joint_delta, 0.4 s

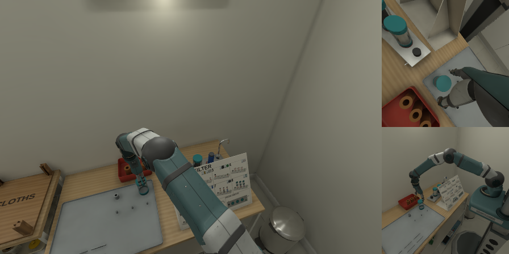R joints -23 61 64 55 -167, 672 238 184, 59 11 -80, -79 -14 -60, 85, tips 15 39 124, 25 133 108, 4 146 110. Torso joints 756. Base. Camera 22 146 940, 74 -25 -62, -32 -95 0

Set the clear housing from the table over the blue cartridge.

R501559480461499506t499495501i500503496m500500500 B500500500
